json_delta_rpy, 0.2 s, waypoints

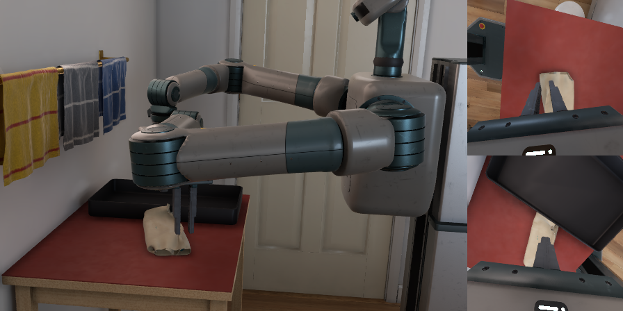R 601 -136 120, 0 0 -100, -90 -45 0, 0. L 512 12 62, 0 0 -100, 93 37 0, 22. Base. Camera 272 1220 539, 10 -97 -23, -99 -11 3

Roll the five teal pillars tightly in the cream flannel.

{"right": {"position": {"x": 0.1, "y": -0.2, "z": -0.1}, "grip": 0.03}, "left": {"position": {"x": -7.2, "y": 6.4, "z": -31.5}, "rotation": {"roll": -0.1, "pitch": 0.0, "yaw": -0.6}}}
